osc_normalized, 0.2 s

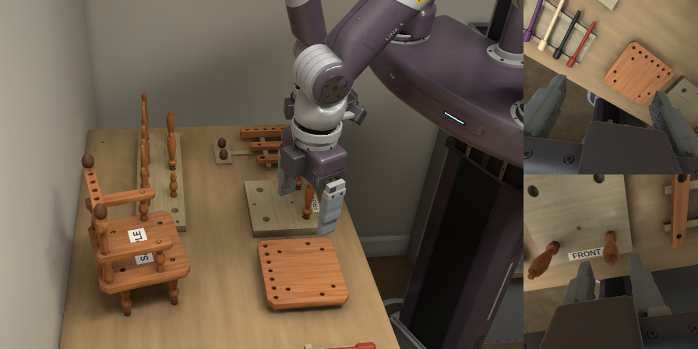R 255 -215 140, 0 0 -100, -41 -91 0, 40. L 494 106 308, 0 0 -100, 0 -100 0, 94. Base. Camera 970 667 925, -45 -65 -61, -84 53 6

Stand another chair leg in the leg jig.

[0.134, -0.117, 0.046, 0.000, 0.000, 0.000, 0.15, -0.003, 0.001, 0.001, 0.000, 0.000, 0.000, -1.00, 0.000, 0.000, 0.000]
